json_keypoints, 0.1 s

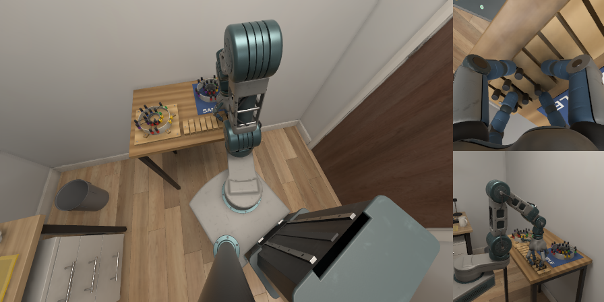R 409 -193 29, -2 -3 -100, 92 -39 0, 57, tips 0 -38 157, 39 0 158, 0 38 157, -38 0 158. Base. Camera -9 125 651, 37 -27 -89, -59 -81 0
{"arm": {"points": [411.1, -189.5, 148.4, 373.4, -178.2, 28.7, 444.4, -208.5, 28.4], "thumb": [0.0, -38.2, 157.3], "index": [38.6, 0.0, 157.6], "middle": [0.0, 38.0, 157.3], "ring": [-38.5, 0.0, 157.6]}, "base": [0.0, 0.0, 0.000]}

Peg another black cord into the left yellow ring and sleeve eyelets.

{"arm": {"points": [411.2, -189.5, 148.5, 378.1, -180.1, 28.7, 439.9, -206.5, 28.4], "thumb": [0.0, -33.4, 157.3], "index": [33.8, 0.0, 157.6], "middle": [0.0, 33.1, 157.3], "ring": [-33.6, 0.0, 157.6]}}
